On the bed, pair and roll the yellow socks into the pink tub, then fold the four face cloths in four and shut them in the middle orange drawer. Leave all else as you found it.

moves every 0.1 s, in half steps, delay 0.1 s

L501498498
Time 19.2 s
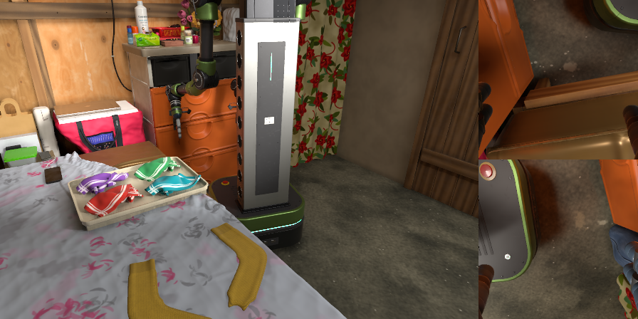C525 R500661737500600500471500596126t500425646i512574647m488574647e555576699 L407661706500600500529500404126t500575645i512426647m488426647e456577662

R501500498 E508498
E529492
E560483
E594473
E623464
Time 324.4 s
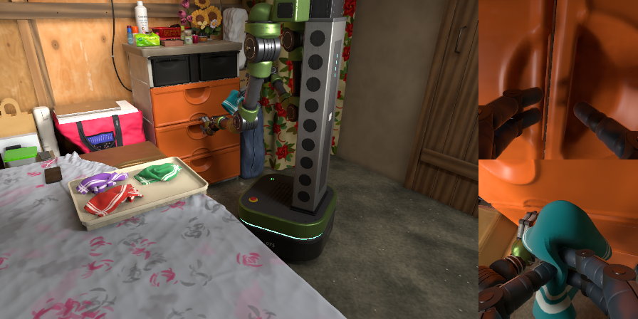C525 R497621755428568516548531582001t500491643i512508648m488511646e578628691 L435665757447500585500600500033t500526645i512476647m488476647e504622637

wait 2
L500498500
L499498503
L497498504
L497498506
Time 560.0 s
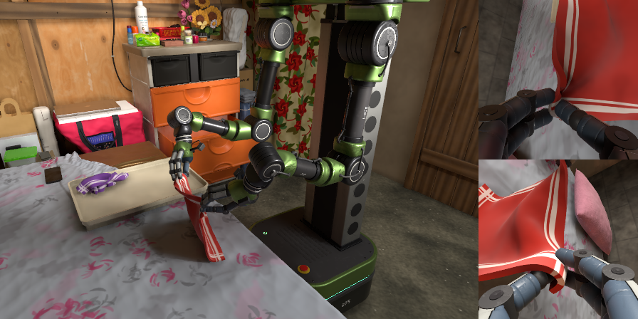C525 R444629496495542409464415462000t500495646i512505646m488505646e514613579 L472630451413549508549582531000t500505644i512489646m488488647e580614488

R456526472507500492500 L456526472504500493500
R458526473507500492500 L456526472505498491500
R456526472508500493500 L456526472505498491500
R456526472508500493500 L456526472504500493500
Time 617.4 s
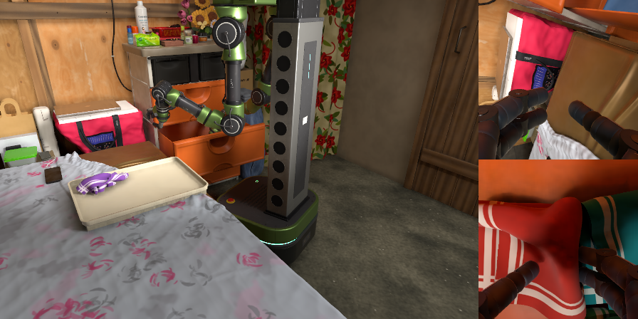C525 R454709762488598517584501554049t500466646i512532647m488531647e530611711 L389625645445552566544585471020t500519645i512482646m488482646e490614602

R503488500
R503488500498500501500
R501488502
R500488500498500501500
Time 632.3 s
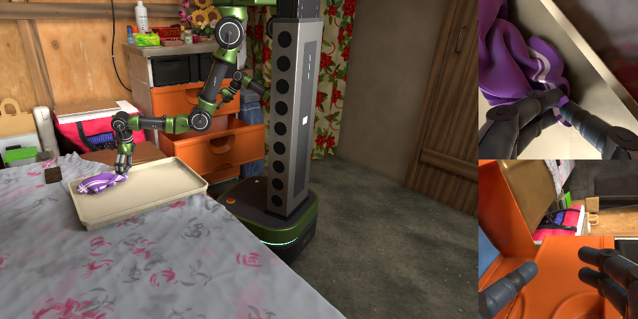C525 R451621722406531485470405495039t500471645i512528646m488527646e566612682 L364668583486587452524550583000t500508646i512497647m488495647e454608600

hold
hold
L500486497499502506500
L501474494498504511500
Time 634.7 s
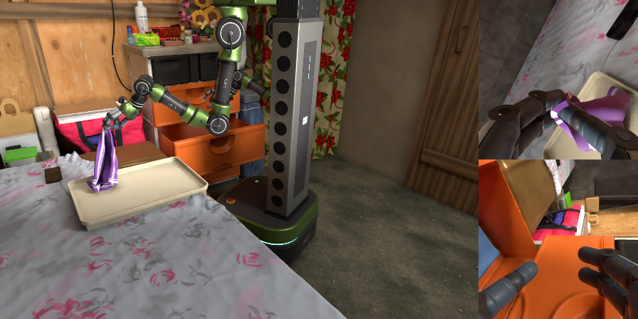C525 R451621722406531485470405495039t500471645i512528646m488527646e566612682 L358607578420544460515580558000t500507645i512498646m488496647e473613600

L491420519485520520500
L492424520485520518500
L493446515489514512500
L497468510
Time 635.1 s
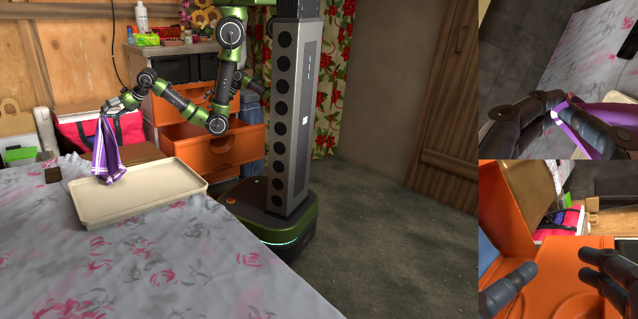C525 R451621722406531485470405495039t500471645i512528646m488527646e566612682 L357595581412533465513585550000t500507645i512499646m488496647e471613600

L500488503498502504500
hold
hold
L503498500
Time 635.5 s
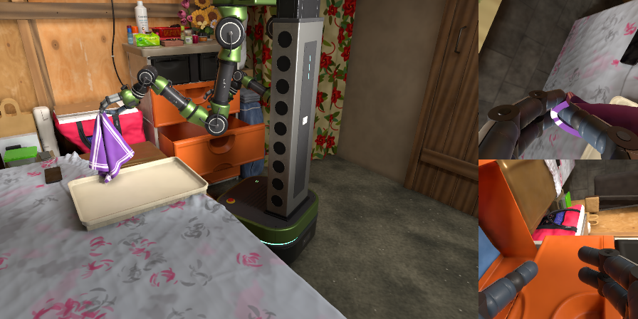C525 R451621722406531485470405495039t500471645i512528646m488527646e566612682 L356594582412532466512586549000t500507645i512499646m488496647e471613600

L502492503497502502500
L496472512493510507500
L494450523486516512500
L494438536484522516500
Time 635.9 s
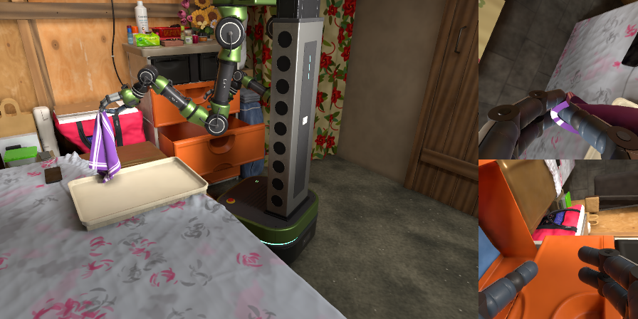C525 R451621722406531485470405495039t500471645i512528646m488527646e566612682 L356590583409528469511588546000t500507645i512499646m488496647e471613601

L498438546484524516500
L502442555484526516500
L507448561485526513500
L509452565485526513500
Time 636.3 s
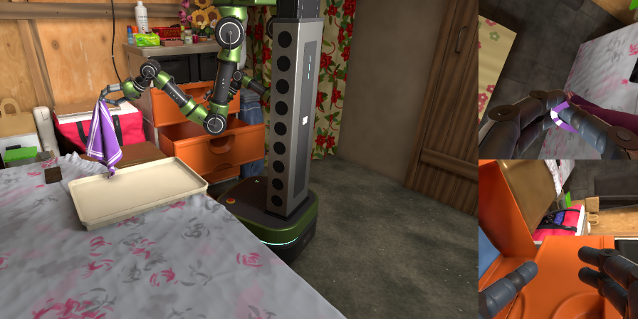C525 R451621722406531485470405495039t500471645i512528646m488527646e566612682 L355581592404518479510593536000t500507645i512499646m488496647e470613601

L513456567486526512500
L515462570486526512500
L516468572485528510500
L517474573482528510500
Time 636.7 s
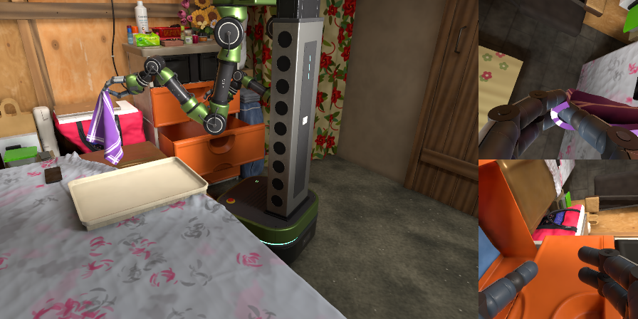C525 R451621722406531485470405495039t500471645i512528646m488527646e566612682 L357574603401511492509596528000t500507645i512499646m488496647e471613603

L519478575482530510500
L521482575484530509500
L524484576484530509500
L527486576483530507500
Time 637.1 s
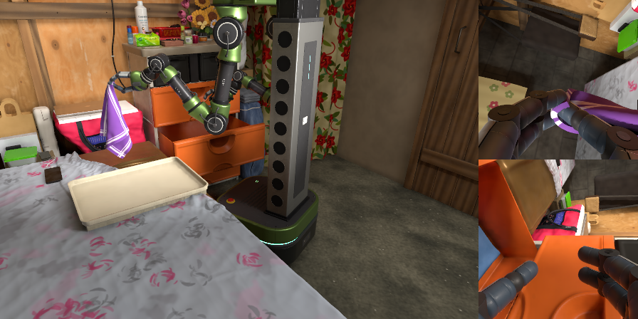C525 R451621722406531485470405495039t500471645i512528646m488527646e566612682 L360571616400507507508598517000t500507645i512500645m488496647e472613604

L529488575483530507500i500520489
L530490574483530507500
L529492573486530508500
L530494570486528508500
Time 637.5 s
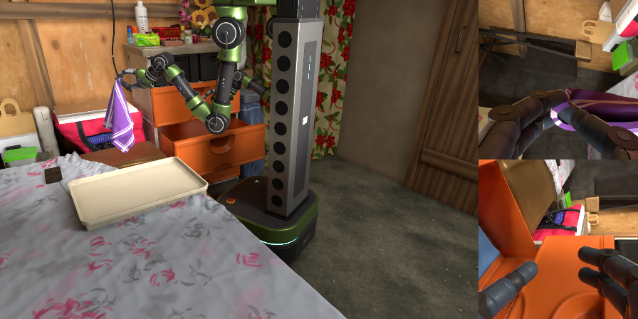C525 R451621722406531485470405495039t500471645i512528646m488527646e566612682 L364570629403504523506600506000t500507645i512500645m488496647e474613605

L528494564487526506500
L525496553489522505500
L520498539492516503500
L513498522495510503500
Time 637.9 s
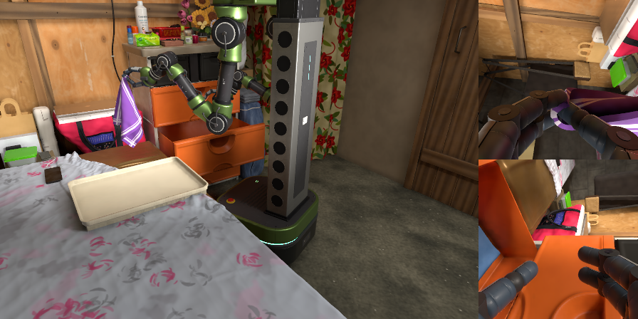C525 R451621722406531485470405495039t500471645i512528646m488527646e566612682 L368569638406504535504600499000t500507645i512500645m488496647e475614605

hold
hold
hold
hold
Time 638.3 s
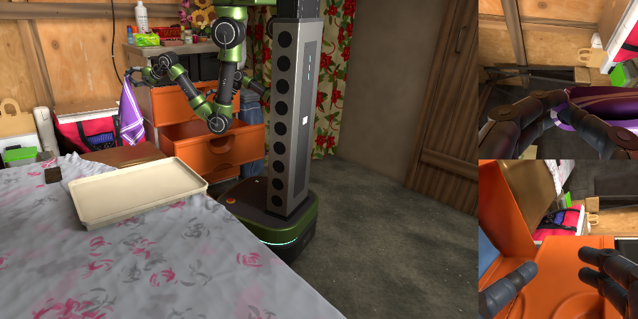C525 R451621722406531485470405495039t500471645i512528646m488527646e566612682 L368569640407503537503600498000t500507645i512500645m488496647e476614605

hold
B499500501
B497503507
B492507518
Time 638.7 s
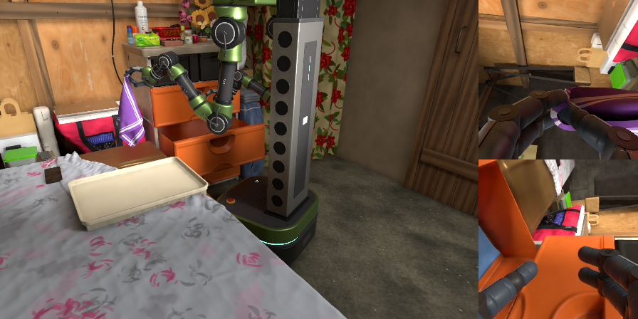C525 R450622721406531484470405495039t500471645i512528646m488527646e566612682 L368569638407503536503600498000t500507645i512500645m488496647e476614604

B486511532
B481515544
B476519555
B472522563
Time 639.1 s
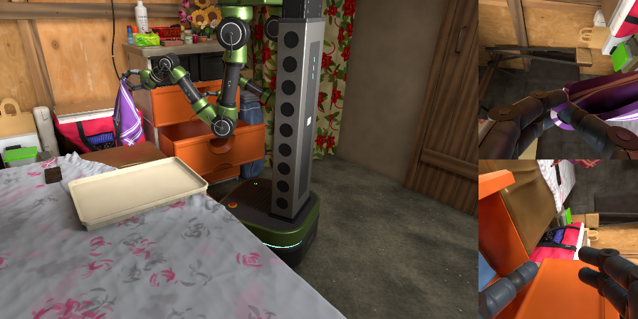C525 R444621701409531473471405491039t500471645i512528646m488527646e563612676 L373569609403503524503600499000t500507645i512500645m488496647e483614588

B469523570
B467525575
B466525578
B465526579
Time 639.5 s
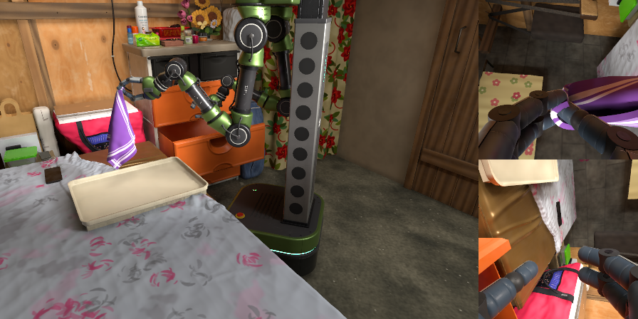C525 R438621664417531454473405485039t500471645i512528646m488527646e560612665 L388569558400503503503600499000t500507645i512500646m488496647e501614562

B466525577
B468524573
B471522567
B474520558
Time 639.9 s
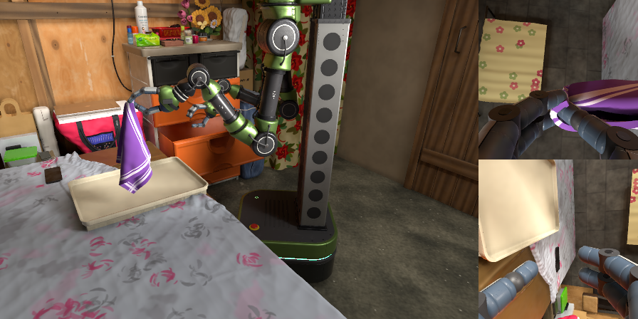C525 R441621626428531437477405479039t500471645i512528646m488527646e559612654 L415569513402503482503600500000t500507645i512499646m488496647e524614541

B479516548
B484512537
B490508525
B495504512
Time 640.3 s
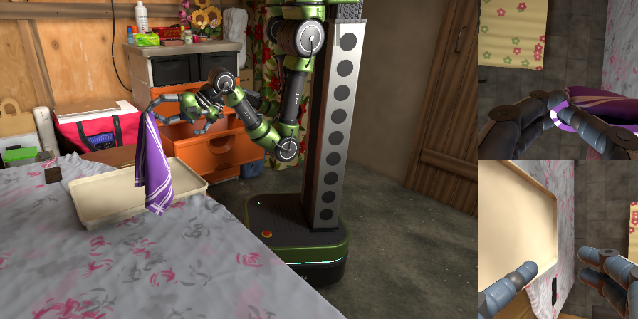C525 R446621607436531429480405477039t500471645i512528646m488527646e560612648 L433569491404503471503600500000t500506645i512499646m488496647e538614532

B499505509
B501512518
B501522533
L503502492502500500500 B499531548
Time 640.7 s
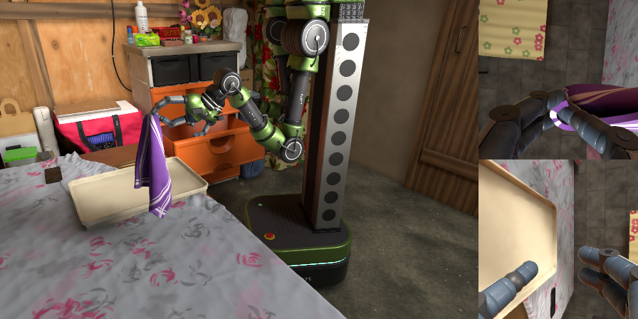C525 R445622596440530426481405476039t500471645i512528646m488527646e557612643 L439569480406503465503600500000t500506644i512499646m488496647e542614526

B498539559
B498544568
B498547572
Li500521488 B498547574
